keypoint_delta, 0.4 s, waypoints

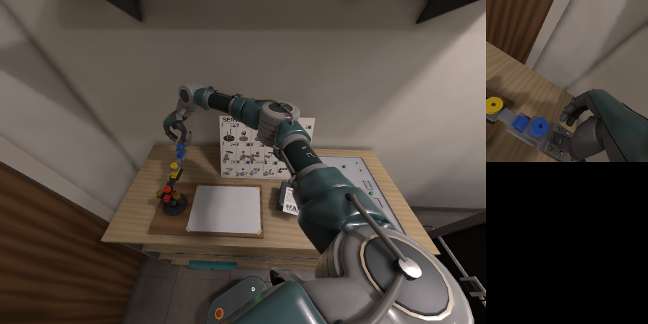R -277 473 530, 0 100 0, -99 0 14, 20, tips 15 30 124, 24 64 125, 7 65 125, -9 40 62, -21 39 56. Base. Head -29 50. Camera 685, 0 77 64, 100 0 0

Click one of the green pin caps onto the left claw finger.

R500496499504501500495501501t500497500i500502500m500502500r500499503l501500503 B500499500 E500500
